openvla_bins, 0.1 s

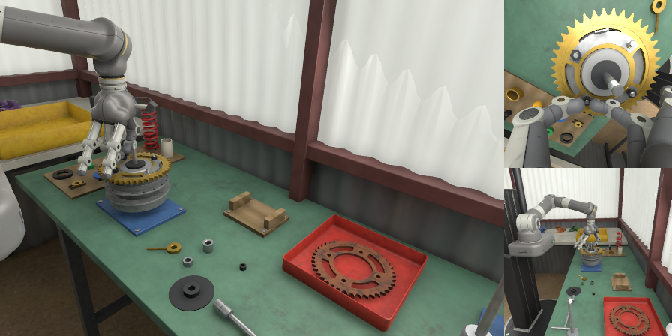R -337 -32 862, -4 90 43, -18 42 -89, 7, tips 0 -18 158, 30 122 159, 0 12 160, -30 123 158. Base. Camera 1243, 5 -90 -44

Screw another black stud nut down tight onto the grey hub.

128 128 128 126 167 146 0 128 129 127 128 126 129 128 128 128 128 128 128 128 128 128
